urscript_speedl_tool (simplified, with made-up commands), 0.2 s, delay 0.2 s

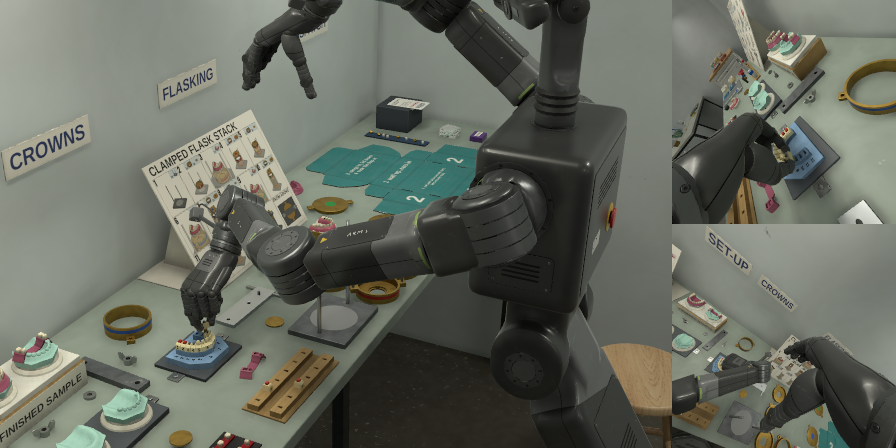R -94 434 1430, 0 100 0, -90 0 45, 96, tips 15 -12 123, 21 106 124, 4 106 125, -13 107 122, -28 104 102. L -243 881 1424, 4 100 -7, 61 2 79, 3, tips 15 -34 124, 16 -59 125, 7 -45 63, -10 -43 56, -22 -42 51. Base. Camera 944, 0 43 90, 100 0 0

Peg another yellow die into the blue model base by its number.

right: speedl(in_tool([0.000, 0.000, 0.000, 0.00, 0.00, 0.00]), a=5)
right: rq_move(0)
right: set_thumb([0.000, 0.000, 0.000])
right: set_index([0.000, 0.000, 0.000])
right: set_middle([0.000, 0.000, 0.000])
right: set_ring([0.000, 0.000, 0.000])
right: set_little([0.000, 0.000, 0.000])
left: speedl(in_tool([0.001, 0.002, 0.019, 0.00, 0.00, 0.00]), a=5)
left: rq_move(254)
left: set_thumb([0.000, 0.000, 0.000])
left: set_index([0.000, 0.000, 0.000])
left: set_middle([0.000, 0.000, 0.000])
left: set_ring([0.000, 0.000, 0.000])
left: set_little([0.000, 0.000, 0.000])
set_base([0.000, 0.000, 0.00])
